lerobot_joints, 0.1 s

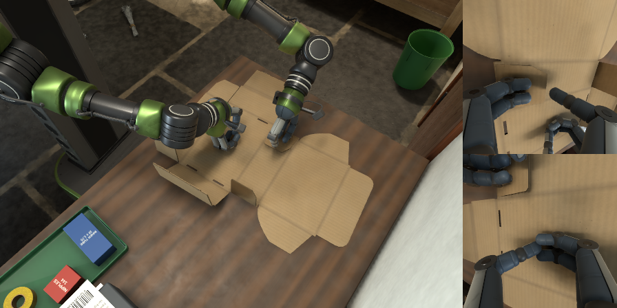R joints -18 10 75 61 -64 80, 547 57 8, 26 35 -90, 10 -94 -34, 0, tips 0 -7 127, 12 3 130, -12 1 125. L joints 3 37 32 68 -83 66, 655 88 18, 6 -45 -89, -3 -89 45, 25, tips 0 22 130, 12 -21 131, -12 -19 130. Torso joints 653. Base. Camera 799 -376 745, -27 44 -86, 85 53 1
{"right_j1.pos": -17.7, "right_j2.pos": 9.6, "right_j3.pos": 75.3, "right_j4.pos": 61.3, "right_j5.pos": -64.4, "right_j6.pos": 80.0, "right_grip.pos": 0, "right_thumb_x.pos": 0.0, "right_thumb_y.pos": -6.7, "right_thumb_z.pos": 127.4, "right_index_x.pos": 11.5, "right_index_y.pos": 3.0, "right_index_z.pos": 130.3, "right_middle_x.pos": -11.5, "right_middle_y.pos": 1.5, "right_middle_z.pos": 124.6, "left_j1.pos": 3.2, "left_j2.pos": 37.2, "left_j3.pos": 32.2, "left_j4.pos": 67.8, "left_j5.pos": -83.2, "left_j6.pos": 66.1, "left_grip.pos": 20, "left_thumb_x.pos": 0.0, "left_thumb_y.pos": 22.2, "left_thumb_z.pos": 129.6, "left_index_x.pos": 11.5, "left_index_y.pos": -20.6, "left_index_z.pos": 130.7, "left_middle_x.pos": -11.5, "left_middle_y.pos": -19.3, "left_middle_z.pos": 129.9, "t1.pos": 653.2, "forward.pos": 0.0, "left.pos": 0.0, "turn_left.pos": 0.0}

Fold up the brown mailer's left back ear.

{"right_j1.pos": -17.4, "right_j2.pos": 10.0, "right_j3.pos": 72.2, "right_j4.pos": 63.7, "right_j5.pos": -63.7, "right_j6.pos": 76.8, "right_grip.pos": 0, "right_thumb_x.pos": 0.0, "right_thumb_y.pos": -6.6, "right_thumb_z.pos": 127.8, "right_index_x.pos": 11.5, "right_index_y.pos": 3.1, "right_index_z.pos": 130.1, "right_middle_x.pos": -11.5, "right_middle_y.pos": 9.2, "right_middle_z.pos": 130.9, "left_j1.pos": 3.1, "left_j2.pos": 39.5, "left_j3.pos": 26.3, "left_j4.pos": 68.4, "left_j5.pos": -81.8, "left_j6.pos": 62.7, "left_grip.pos": 21, "left_thumb_x.pos": 0.0, "left_thumb_y.pos": 22.5, "left_thumb_z.pos": 129.5, "left_index_x.pos": 11.5, "left_index_y.pos": -21.1, "left_index_z.pos": 130.7, "left_middle_x.pos": -11.5, "left_middle_y.pos": -22.9, "left_middle_z.pos": 131.6, "t1.pos": 651.8, "forward.pos": 0.1, "left.pos": 0.2, "turn_left.pos": 0.0}
